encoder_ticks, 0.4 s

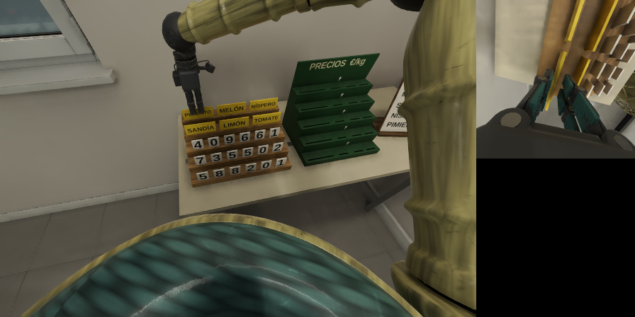R joints 125 -9 68 88 -51 -68 -38, 587 336 201, 0 0 -100, -86 -50 0, 20. Torso joints 541. Base. Head 18 53. Camera 121 23 601, 57 19 -80, 31 -95 0
3468,1950,2820,3050,1464,1271,1611,20,541,0,0,2048,2253,2650

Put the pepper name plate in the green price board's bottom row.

3464,1947,2812,3054,1459,1283,1615,20,541,0,0,2048,2254,2649
